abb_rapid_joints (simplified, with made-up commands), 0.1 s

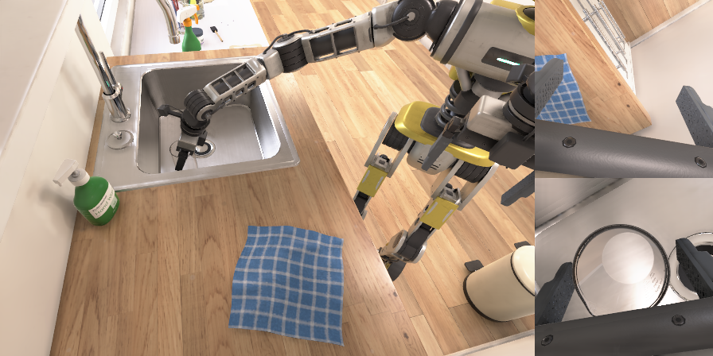R joints 24 60 -21 57 -132 64 46, 430 -653 807, 18 -32 -93, -87 -50 0, 95. L joints 120 11 -99 87 -61 89 -106, 403 -16 1136, 0 0 -100, 0 100 0, 110. Torso joints 440. Camera 802 -157 1471, -53 -28 -80, -53 85 5
T_ROB_R: MoveAbsJ [24.2,59.8,-21.2,56.6,-132.1,64.2,45.7], v10, fine, tool0;
T_ROB_R: g_MoveTo 95.4;
T_ROB_L: MoveAbsJ [119.9,10.5,-98.5,87.2,-60.5,89.1,-105.7], v10, fine, tool0;
T_ROB_L: g_MoveTo 110.0;
Set_torso [440.3];

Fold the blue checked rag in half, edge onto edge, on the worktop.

T_ROB_R: MoveAbsJ [23.9,63.8,-20.0,62.2,-129.9,68.9,47.1], v300, fine, tool0;
T_ROB_L: MoveAbsJ [119.9,10.5,-98.6,87.3,-60.5,89.1,-105.7], v10, fine, tool0;
